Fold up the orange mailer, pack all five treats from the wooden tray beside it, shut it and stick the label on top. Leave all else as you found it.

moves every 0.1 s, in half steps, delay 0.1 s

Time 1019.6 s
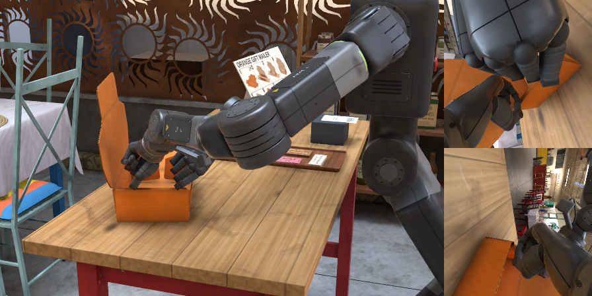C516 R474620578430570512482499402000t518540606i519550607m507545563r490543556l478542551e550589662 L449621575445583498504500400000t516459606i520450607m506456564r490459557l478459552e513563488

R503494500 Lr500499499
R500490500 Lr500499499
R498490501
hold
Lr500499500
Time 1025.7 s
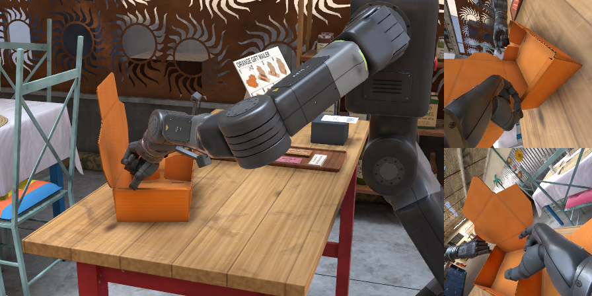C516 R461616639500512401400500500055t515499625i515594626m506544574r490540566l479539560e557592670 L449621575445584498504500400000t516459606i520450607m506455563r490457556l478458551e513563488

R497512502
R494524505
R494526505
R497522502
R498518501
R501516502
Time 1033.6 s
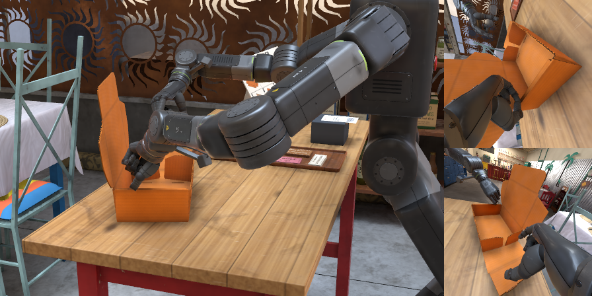C516 R466608668512592462433479429055t515499625i515594626m507543574r490540566l478539559e549568689 L449621576445584498504500400000t516459605i520450607m506455563r490457556l478458551e513563488

R504492529522476526500
R506496528522476526500
R503496525522478524500
R503496518513484515500
hold
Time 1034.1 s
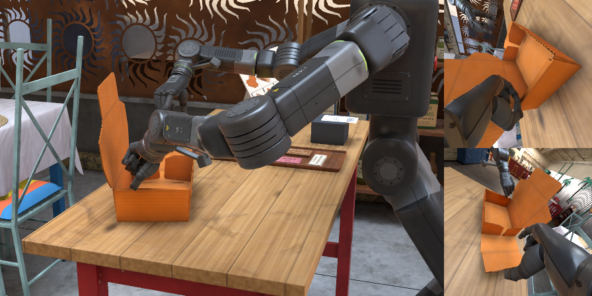C516 R466607675497598481453482414055t515499625i515594626m507543574r490540566l478539559e551567692 L449621576445584498504500400000t516459605i520450607m506455563r490457556l478458551e513563488

hold
hold
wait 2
R499500498
R500500497
hold
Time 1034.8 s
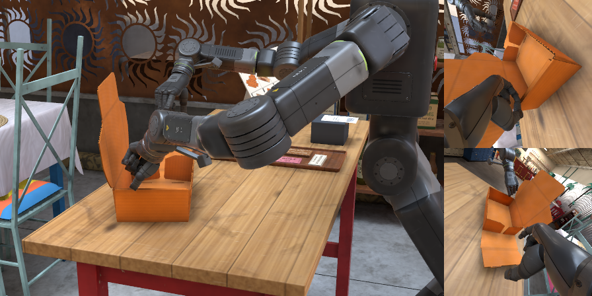C516 R466606675497598482455482413055t515499625i515594626m507543574r490540566l478539559e550567692 L449621576445584498504500400000t516459605i520450607m506455563r490457556l478458551e513563488

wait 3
Rt500499500i501502500m499500504r500499501
Rt500496500i503506500m499503520r500497512l501498505
Rt500492499i505508499m498523541r498512541l501501526
Rt501491499i505508499m498555544r495544553l497524546
Rt501493499i503506499m499552529r497568539l492559538
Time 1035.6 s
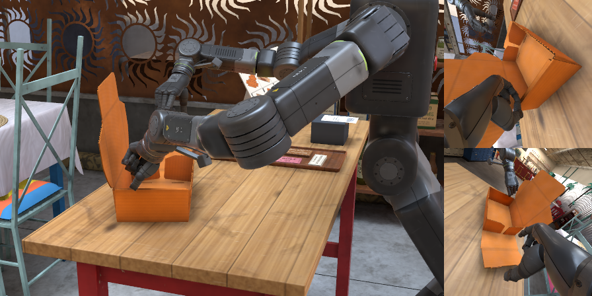C516 R467607675497598482455482413070t515493624i519601625m504555608r489542595l480536577e551567692 L449621576445584498504500400000t516459605i520450607m506455563r490457556l478458551e513563488

Rm500537509r500547516l492562515
Rm500517500r502522500l496537498
Rr501509498l500513495
hold
Rl501502499
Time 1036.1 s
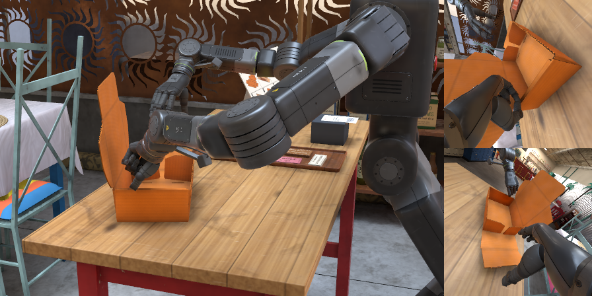C516 R467607675497598482455482413096t516488623i521605625m504606626r488604622l472600604e551567692 L449621576445584498504500400000t516459605i520450607m506455563r490457556l478458551e513563488

Rr500502500
hold
Rl500501500
hold
Rl500502499
hold
R500500503 L500512500
R501500504 L498512504 B500500501
R502500506500502500500 L497512507 B499500504
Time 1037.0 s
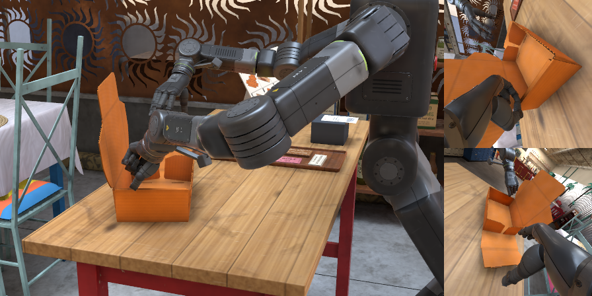C516 R467607675497598482455482413096t516488623i521605625m504606626r488607622l472604602e550567692 L449621576445584498504500400000t516459605i520450607m506455563r490457556l478458551e513563488

R505500511 L495512511499502498500 B499499506
R508500514500504500500 L495512514 B499499508
R510498517500504500500 L495512516497504500500 B499498510
R511498519500506500500 L492512520498506501500 B498498512
R512498523500506500500 L490512524498506501500 B498498513
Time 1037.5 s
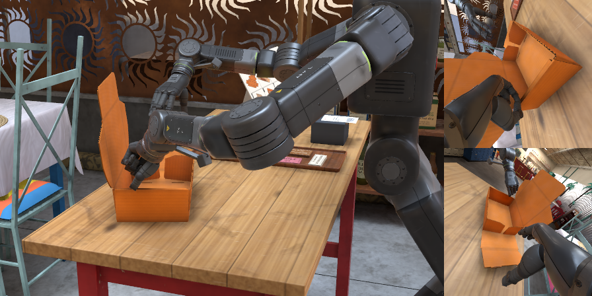C516 R466607675497598482455482413096t516488623i521605625m504606626r488607622l472604602e551568694 L449621576445584498504500400000t517459605i520450607m506455563r490457556l478458551e515564489

R514500527500508500500 L491512529499506498500 B497498515
R516498528500508500500 L491512531499506498500e478502528 B497498517
R518500531500508500500 L490512534499508498500 B497498519
R519500533500508500500e526500526 L489512535498508501500 B497497520
R520500535500508500500 L488512538498510501500 B497497521
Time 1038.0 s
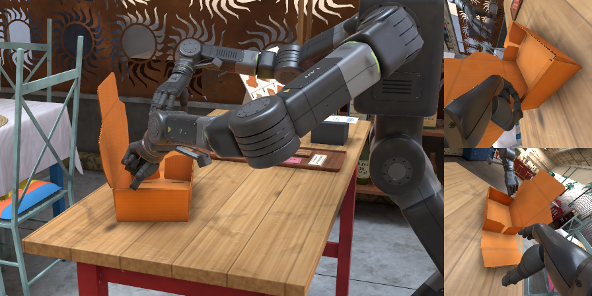C516 R466607675496598482454482413096t516488623i521605625m504606626r488607622l472604602e551570697 L449621576445584498504501400000t516459605i520450607m506455563r490457556l478458551e518564491

R521496536500508500500 L487512539497510500500 B497497521
R521498539500510500500 L486512542499510498500 B496497523
R520500537500510500500 L486512542500510500500 B496496524
R522500541500510500500 L487512544500510500500 B496496524
R524498540500510500500 L486512545497510500500 B497497524
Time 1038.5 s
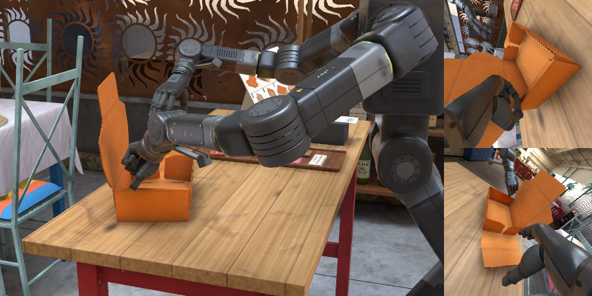C516 R466607676496598482455482413096t516488623i521605625m504606626r488607622l472604602e552571701 L449621576445584498504501400000t516459605i520450607m506455563r490457556l478458551e523565495

R524498540500512500500 L487512547497510500500 B496497524
R524498540500512500500 L486512545498510501500 B496497525
R522500541500510500500 L487512544500510500500 B496496524
R521500539500510500500 L487512544499510498500 B497496524
R520498537500510500500 L486512542499510498500 B497497523
